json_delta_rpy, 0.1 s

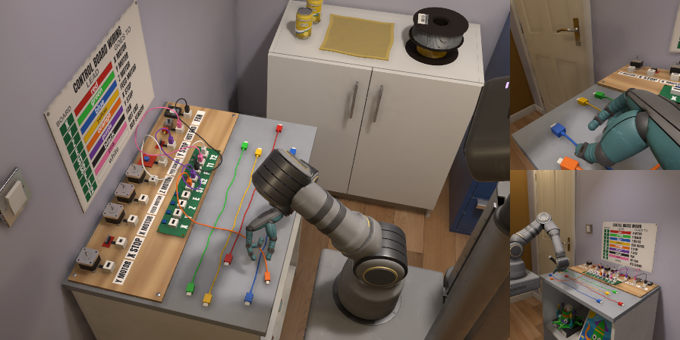R 312 -49 918, -20 71 -67, 95 30 4, 12, tips 12 22 105, 13 57 105, 5 37 62. Base. Camera 161 612 1960, 16 -66 -74, -97 -24 0

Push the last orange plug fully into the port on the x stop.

{"arm": {"position": {"x": -1.1, "y": -1.1, "z": -1.0}}}
